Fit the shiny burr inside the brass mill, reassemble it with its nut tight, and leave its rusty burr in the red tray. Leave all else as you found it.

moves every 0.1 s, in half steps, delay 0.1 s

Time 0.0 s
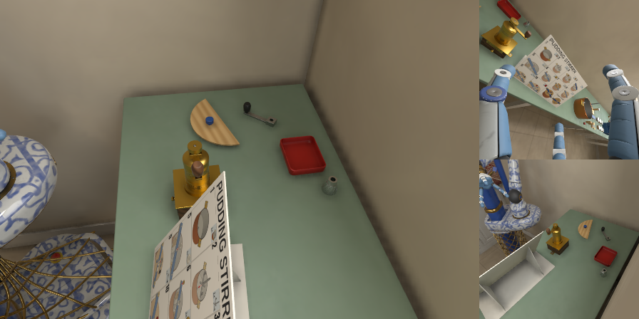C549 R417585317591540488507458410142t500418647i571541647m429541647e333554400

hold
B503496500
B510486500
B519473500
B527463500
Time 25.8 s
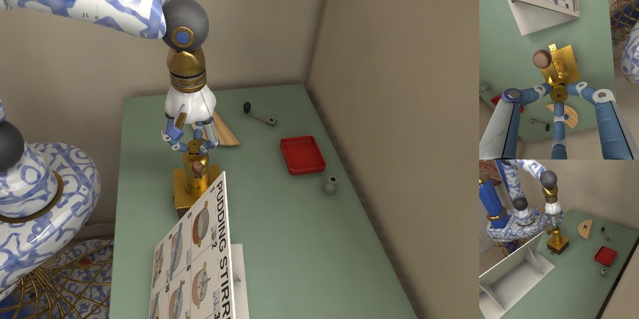C549 R483627364500600500423500564031t500477646i519512646m479512646e404549358

R500500500500512500500t500498500i502501500
R500500500500534500500i502501500
R500500500500562500500i502501501m499501501
R500500500500592500500t500499501
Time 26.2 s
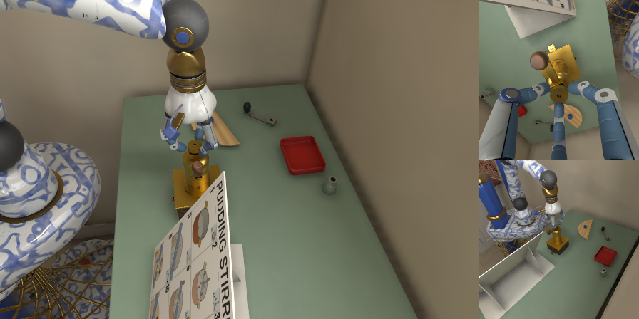C549 R483627364500600500435500576034t500475646i521513646m478512646e404549359

R500500500500610500500
R500498500500616500500
R500500500500618500500
R500500500501618502500
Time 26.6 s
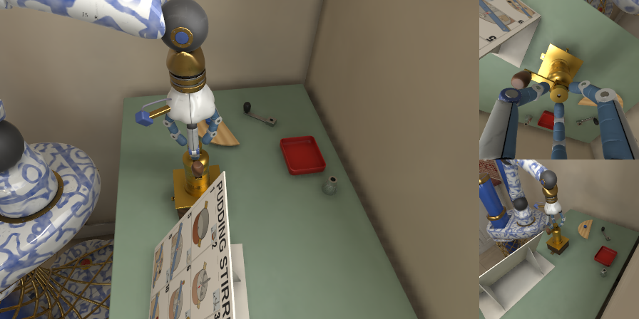C549 R483627364501600500520500598036t500474647i523514647m477513647e404549360

R500500500501616502500
R500500500500616500500
R500500500500618500500
R500500500500618500500
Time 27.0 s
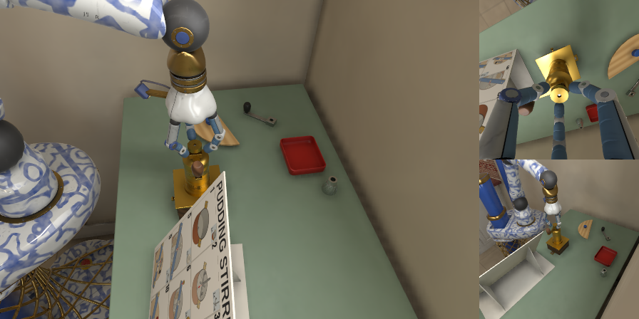C549 R483627364500600500587500549036t500474647i523514647m477513647e404549361

R500500500500616500500
R500500500500618500500
R500500500500618500500
R500500500500618500500e499500496
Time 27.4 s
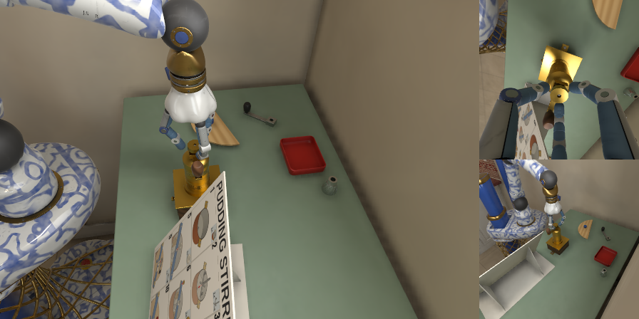C549 R483627364500600500597500476036t500474647i523514647m477513647e404549362

R500500500500616500500
R499500498500618500500
R500500500502618499500
R500498500500618500500
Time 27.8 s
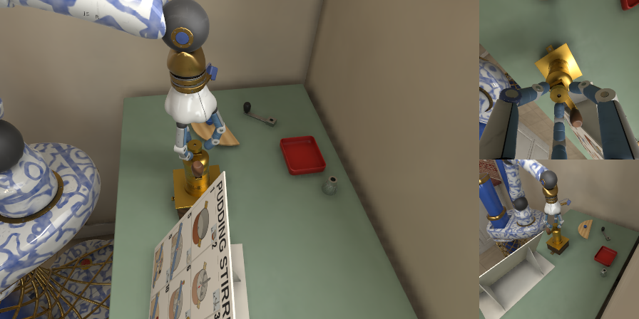C549 R483627364500600500545500411036t500474647i523514647m477513647e404549361

R500498500500616500500
R500500500500618500500
R500500500500616500500
R500500500500616500500
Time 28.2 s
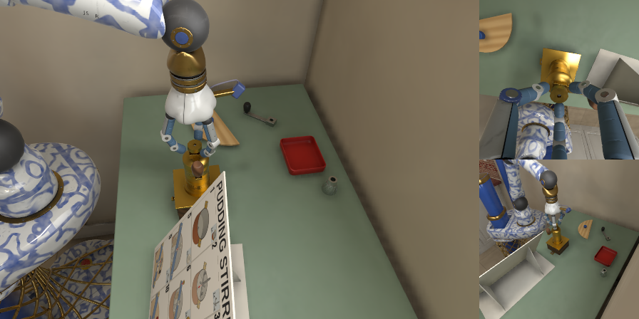C549 R483627364500600500463500407036t500474647i523514647m477513647e404549362

R500500500500608500500t500506500i495497500m505497500
R498500501500586500500
R500500500500558500500t500506500i495497500
Rt500501500i495497500m505497500
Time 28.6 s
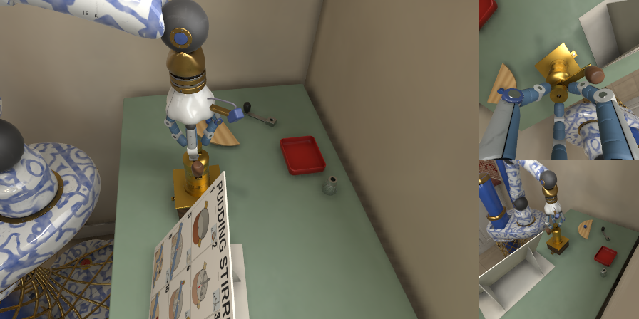C549 R483627364500600501410500457027t500478647i519511647m482511647e404549363

R500500500500506500500t500500499i499499499m505497499
Rt500505498i495497498m504497498
R500500500500490500500t500511495i489494494m510494494
R500500500500468500500t500513495i486493493m512493493
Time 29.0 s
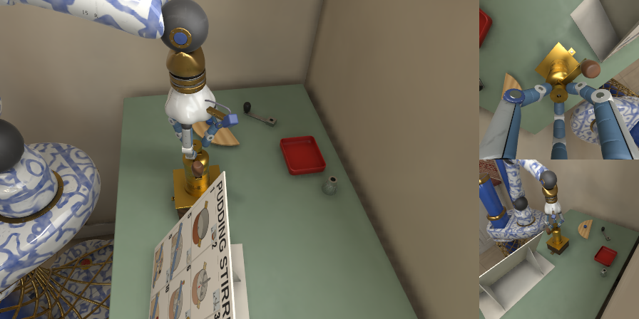C549 R483627364500600501410500457025t500480647i518510647m483510647e404549363

R500500500500440500500
R498498501500410500500
R498498501500392500500i487492493m514492493
R498498501500386500500t500513495i485491492m515491492
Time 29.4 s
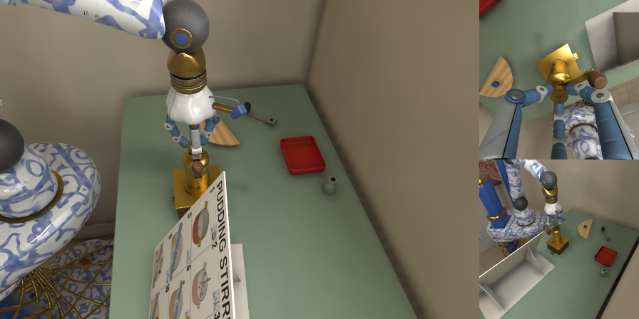C549 R483627364500600501449500414023t500481646i517510646m483510646e404549363

R499498498500384500500t500514494i484490491m517490491
R499498498499386498500i483490490m518490490
R500498500499384498500i483490491
R500498500500386500500
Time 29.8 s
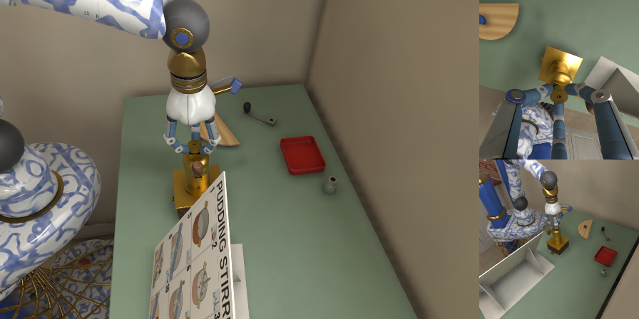C549 R483627364500600500520500402023t500481647i517510646m483510646e404549362

R499498498500386500500e500500489
R499498498500386500500
R499498498500386500500
R500498500500386500500
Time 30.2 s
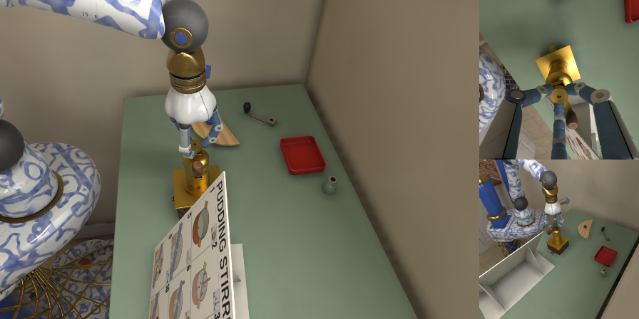C549 R483627364500600500586500450023t500481647i517510646m483510646e404549361

R500498500500386500500
R500498500499384498500
R500498500499384498500
R500496500500386500500
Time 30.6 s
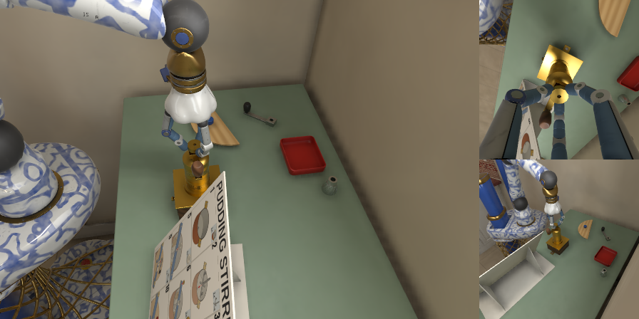C549 R483627364500600500595499531023t500481647i517510646m483510646e404549360

R500498500500386500500
R500498500500386500500
R500496500500390500500
R500492500500398500500
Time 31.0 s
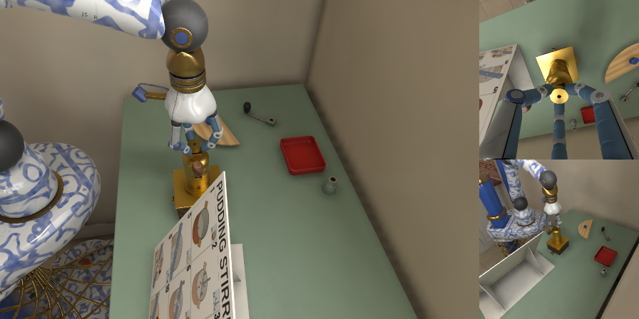C549 R483627364500600500541500591023t500481647i517509646m483510646e404549360

R500490500499414498500i482492490m517489490
R500490500499436498500
R500492500500450500500
R500494500500458500500
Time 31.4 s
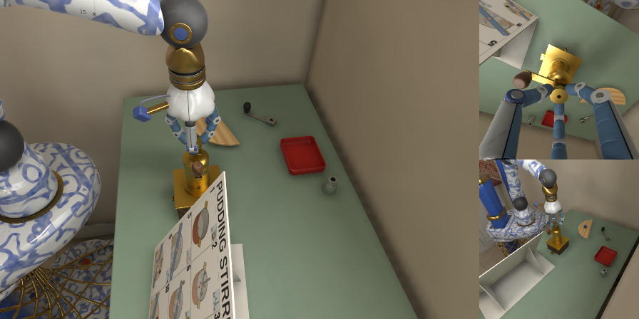C549 R483625364500600500485500599023t500481647i517510646m483510646e404549359

R500494500500460500500
R500494500500462500500
R500496500500470500500
R500498500500484500500t500510496i489494495m513493494
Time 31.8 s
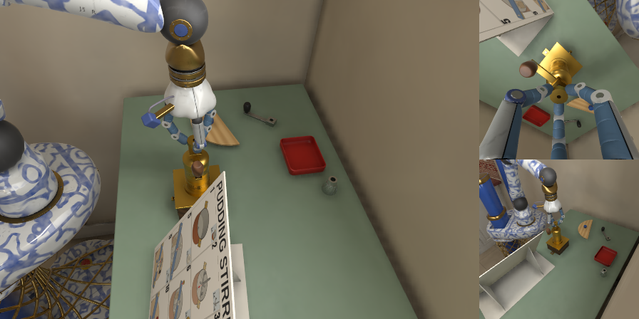C549 R483624364500600500457500590023t500481647i516510646m483509646e404549359

hold
Rm513493493
hold
R500492500
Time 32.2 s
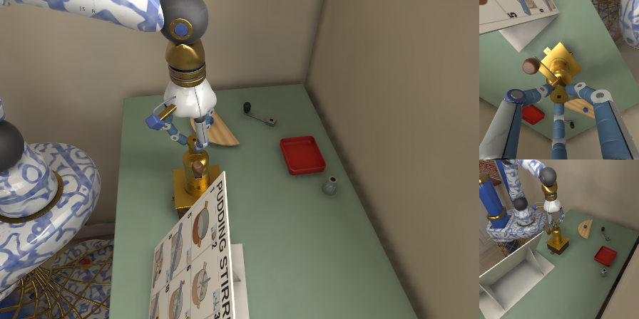C549 R483624364500600500453500588023t500481647i517510646m483510647e404549359

R500478500
R498460501500504500500
R493446505500510500500
R480450521500518500500
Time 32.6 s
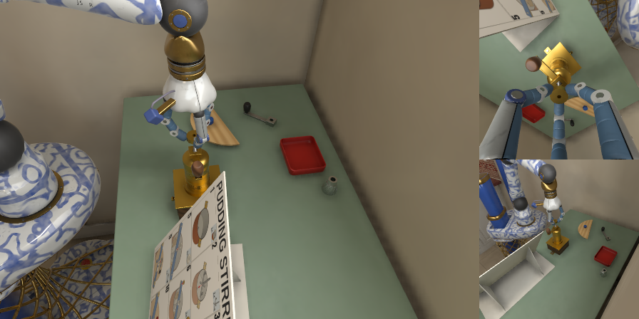C549 R483618364500600500455500589023t500481647i517510646m483510646e402548360

R455470545500522500500
R434490569500524500500t500512495i486493493m515491492
R421504583501526502500t500513494i485492492m517490491
R415514589501530502500t500514493i483491491m519489489
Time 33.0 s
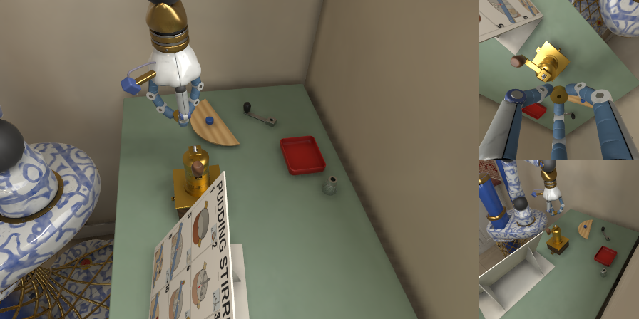C549 R473613375501600500470500595023t500481647i517510646m483510646e390546364

R417524589501532502500
R421542583501532502500e444500522
R431568572501536502500
R447592557501538502500
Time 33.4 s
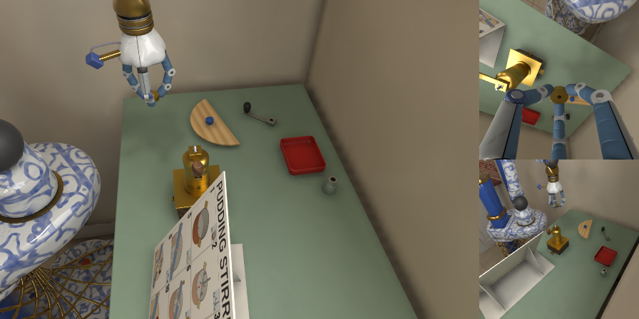C549 R455620393501600499493501600023t500481646i517510646m483510646e378546368

R465608537503534501500
R478620521503532501500
R491626510503532501500
R499626503502530499500
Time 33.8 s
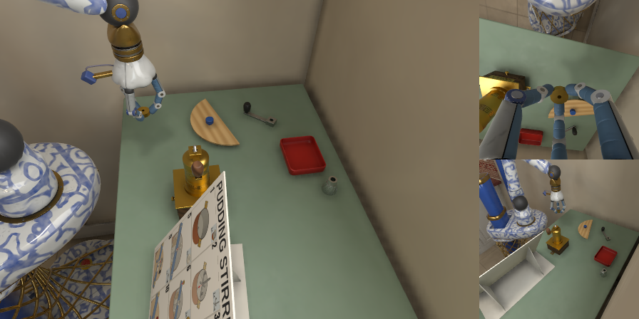C549 R448648400500600500522500598023t500481646i517510646m483510646e385546367

R502618499500526500500
R500604500500522500500
R501576502502516499500
R498552501502510499500
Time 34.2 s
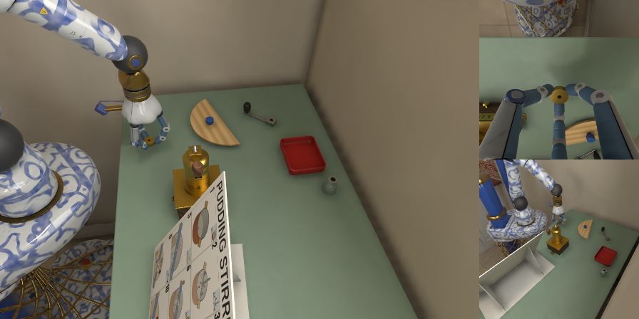C549 R448669400500600500537500593023t500481646i517510646m483510646e403548366

R500532500
R500518500t500507497i490495496m511494495
Rt500501500i499499500m501499500
Rt500499500i501500500m499500500
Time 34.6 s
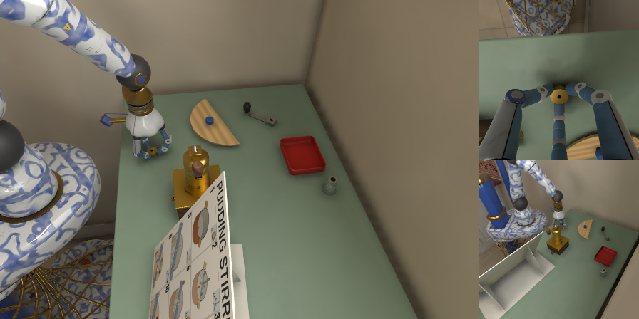C549 R448674400500600500539500592023t500481646i517510646m483510646e407550366

Rt500499500i501501500m499501500
Rt500498499i501501499m499501499
Rt500498499i502501499m498501499
Rt500495500i504502500m496502500
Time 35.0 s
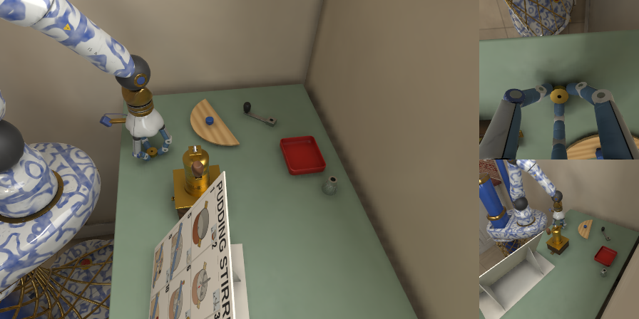C549 R448673400500600500539500592028t500478646i519512646m481512646e407550366

hold
R500492500m498501500
R500476500m499500500
R500452500500504496500
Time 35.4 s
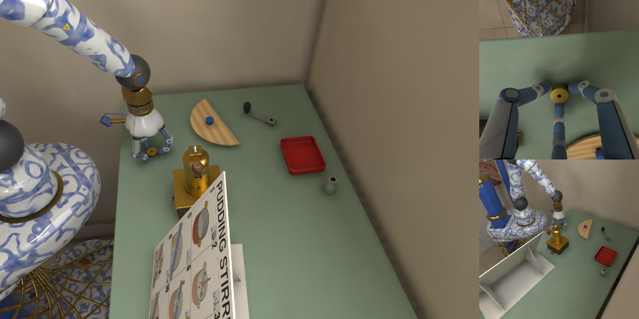C549 R448672400500600500539500592036t500474646i522513647m478513646e405549366

R499422498504512488500
R497420499505514485500
R497456499
hold
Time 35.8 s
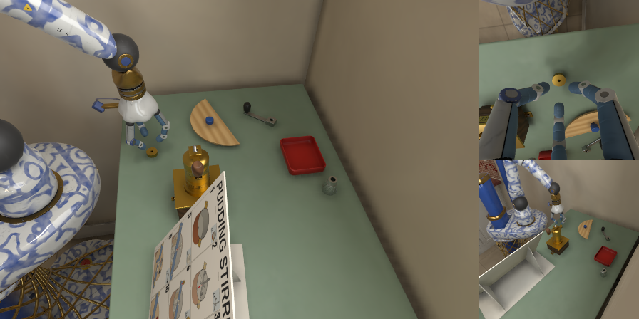C549 R448658400508600502545494589036t500474646i522513647m477513646e387546367

R502500499
hold
R500500500500502500500t500499500
R500468500502508493500t500494500i506503500m495503500e466498485
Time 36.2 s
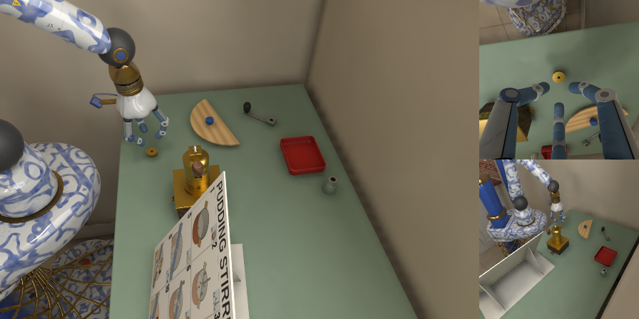C549 R448658400508600502545494589036t500474646i522513647m477513646e387546367

R497416499508516482500t500491500i508504500m493504500
R495376498511524474500m493504500
R500368494514528475500t500496500i504502500
R514376486514530480500
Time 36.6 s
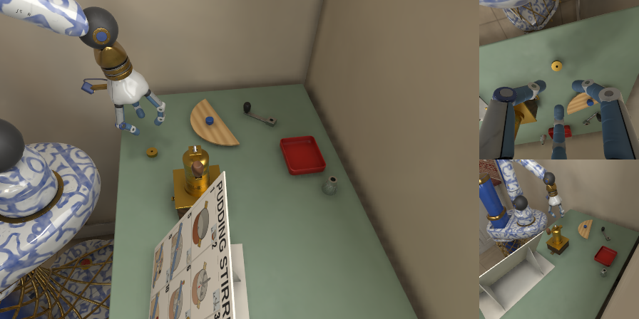C549 R448640399522597507555482582051t500466647i529517647m471516647e366548362

R528380472514534486500
R546400452512538497500
R568422433508542510500
R584452418504542522500
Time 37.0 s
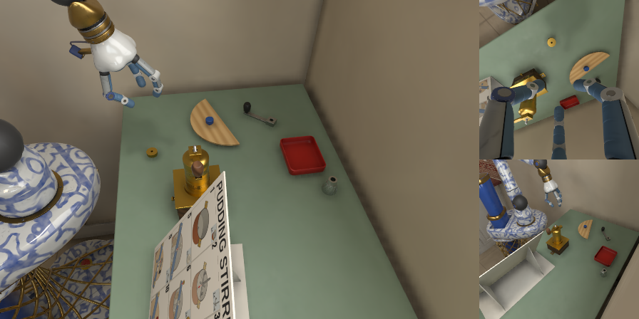C549 R455616392530595509572471563053t500465647i530517647m470517647e363548362

R592480410500538528500
R595498407497538531500
R593506408495536532500
R575526423495530526500
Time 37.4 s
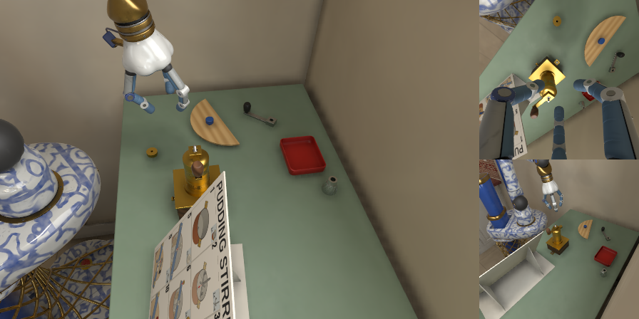C549 R476612372509600503592491537053t500465647i530517647m470517647e390546363

R552552447494520517500
R529570469495512510500
R513578489i499500500
R501564497t500505500i495497500m504498500
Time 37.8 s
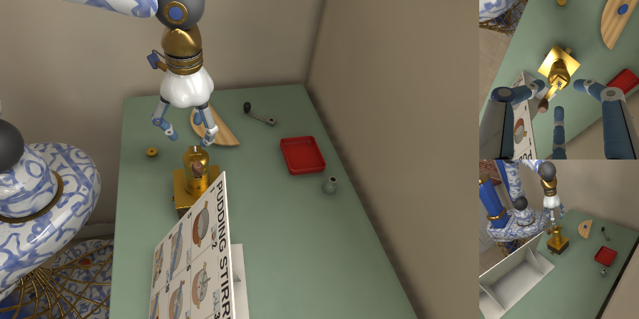C549 R483623364499600500596501528053t500465647i530517647m470517647e404549362

R498542501
R500520500t500505500m504498500
Rt500505500i495497500m504498500
R500502500t500505500i495497500m504498500
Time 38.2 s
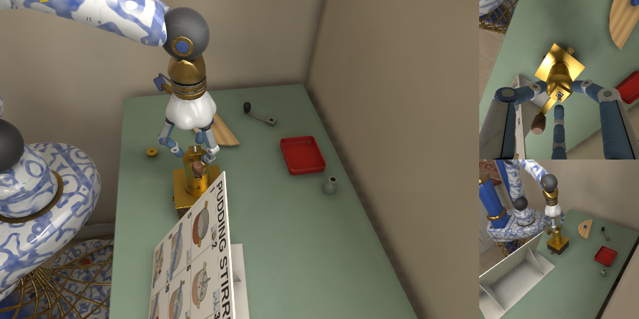C549 R483631364500600500596500528042t500471647i525514647m474515647e405549362

Rt500505500m504498500
Rt500505500i495497500m504497500
Rt500505500i495497500m504497500
Rt500505500i495497500m504497500
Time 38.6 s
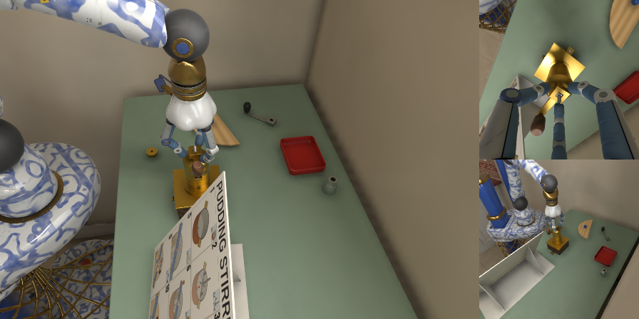C549 R483631364500600500596500528032t500477647i520512647m478513647e405549362

Rt500505500i495497500m500501500
Rt500505500i499500499m500501500
Rt500503499i494497497m506497498
Rt500507497i488493494m513492495
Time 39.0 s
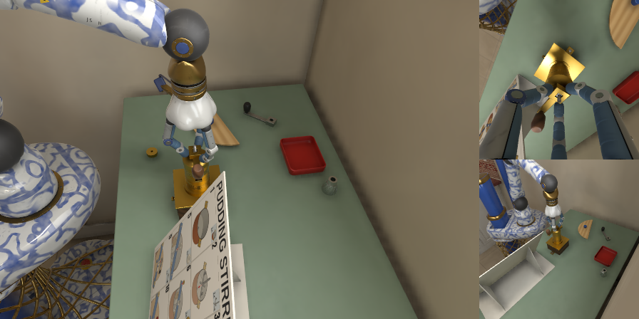C549 R483631364500600500596500528028t500481647i518511647m478513647e405549362

Rt500509495i485491493m516491493
R500500500m514492493
Ri486493493
Ri485493493m514493494
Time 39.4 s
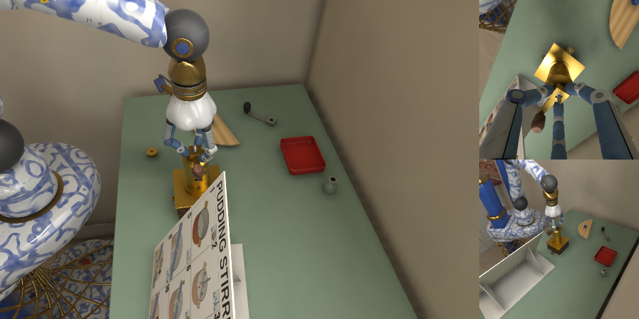C549 R483631364500600500596500528024t500482646i517509647m480510646e405549362

Rt500509496
Ri484493492m515493493
R500490500t500510495m516493493
R500476500i484492492
R500452500m517493492
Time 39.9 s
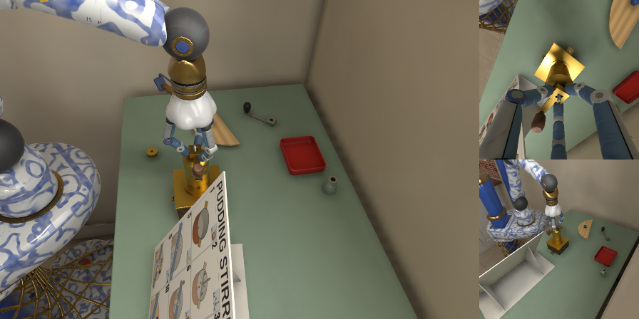C549 R483628364500600500596500528024t500482646i517509647m480511647e405549362

R500430500i483492491m517492492
R510430509500502500500t500511495i481491490m519491491
R525448525
R549476548m519491490
